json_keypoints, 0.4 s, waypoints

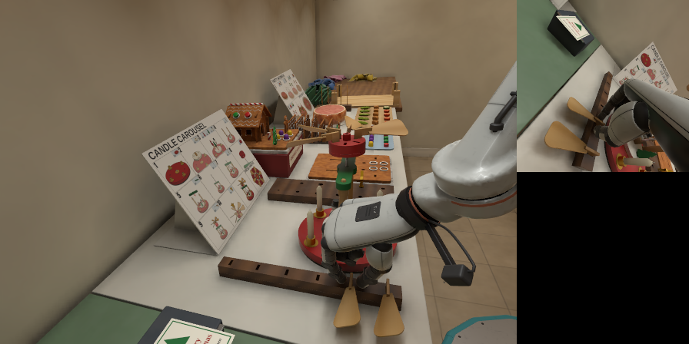R 629 57 54, -5 -26 -97, 91 -41 6, 4, tips 20 48 177, 22 85 178, 9 62 106, -14 57 94, -30 55 85. Base. Camera 767 499 485, 3 -91 -41, -100 1 -10
{"arm": {"points": [634.4, 87.4, 169.8, 617.7, 61.5, 53.1, 639.9, 51.6, 54.7], "thumb": [19.9, 47.8, 176.5], "index": [22.4, 84.9, 178.3], "middle": [8.9, 61.9, 105.7], "ring": [-13.7, 57.2, 93.9], "little": [-30.1, 55.0, 84.7]}, "base": [0.0, 0.0, 0.000]}

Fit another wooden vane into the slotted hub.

{"arm": {"points": [633.1, 87.8, 167.9, 619.4, 60.3, 51.5, 637.5, 52.0, 53.0], "thumb": [21.8, 55.6, 176.8], "index": [23.5, 75.7, 178.5], "middle": [9.3, 61.9, 105.1], "ring": [-13.8, 57.6, 93.0], "little": [-29.8, 54.9, 84.8]}}
